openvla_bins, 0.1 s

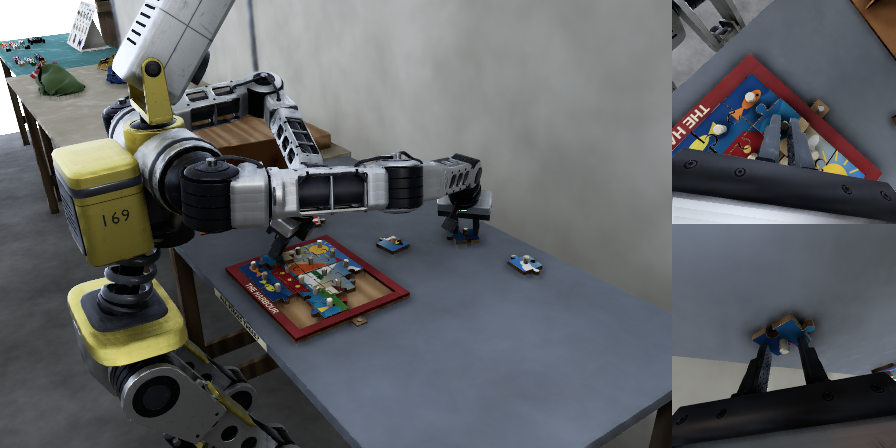R 296 10 1446, 19 56 81, -95 -10 29, 34. L -127 58 1360, -40 69 60, 46 -41 79, 10. Base. Camera 1486, -4 -90 -44

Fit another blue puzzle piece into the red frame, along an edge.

128 128 128 128 128 128 79 128 129 128 128 128 128 0 128 128 128
